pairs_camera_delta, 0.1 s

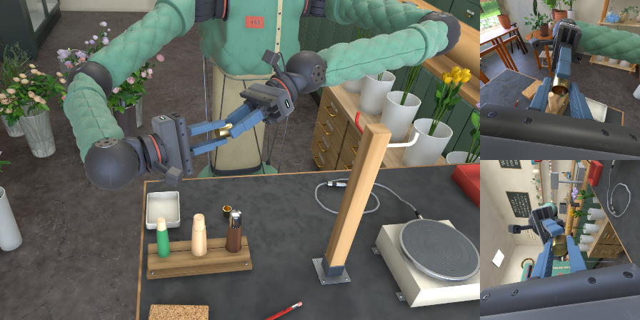R -41 -53 737, 85 -29 45, 9 91 41, 24. L -19 -62 747, -76 59 -27, -53 -31 79, 32. Camera 696, 6 -79 -61

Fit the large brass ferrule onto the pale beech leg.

R: position x=+0 y=+0 z=+0 grip=-24 | L: position x=+0 y=+0 z=+0 rotation rx=+0.0 ry=-0.2 rz=-0.1 grip=+15
